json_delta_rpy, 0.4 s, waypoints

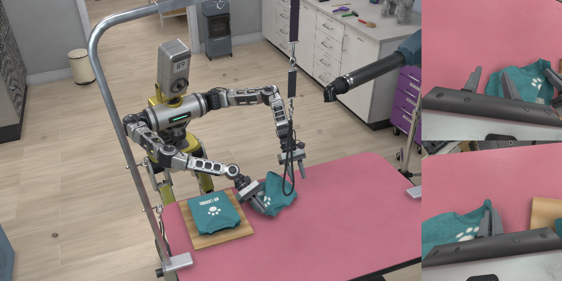R 689 110 934, 81 24 -53, 28 -96 0, 4. L 652 309 995, 62 -6 -78, -10 -100 0, 44. Base. Camera 1774 -573 2189, -75 33 -57, 45 89 -8

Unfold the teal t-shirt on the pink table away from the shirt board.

{"right": {"position": {"x": 0.1, "y": 0.0, "z": 0.0}, "rotation": {"roll": -0.1, "pitch": 0.0, "yaw": 0.0}, "grip": 0.00}, "left": {"position": {"x": 8.0, "y": -15.6, "z": -11.4}, "rotation": {"roll": 0.0, "pitch": 0.7, "yaw": -4.0}}}
